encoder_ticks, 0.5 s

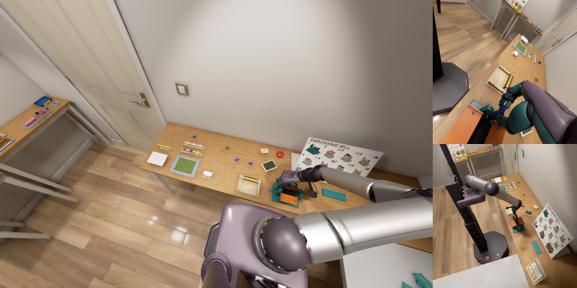R joints 63 77 37 97 -24 38 -113, 396 -136 947, 0 -9 -100, -1 100 -9, 20, tips 16 29 124, 24 65 125, 6 65 125, -10 43 56, -22 42 51. Torso joints 948. Base. Camera 10 172 1821, 53 16 -83, 28 -96 0
2769,2922,2474,3152,1769,2481,767,20,16,29,124,24,65,125,6,65,125,-10,43,56,-22,42,51,948,0,0,2048

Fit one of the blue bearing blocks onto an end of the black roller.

2781,2983,2473,3108,1774,2489,741,6,17,45,120,23,57,123,6,58,122,-11,42,56,-21,41,51,948,0,0,2048
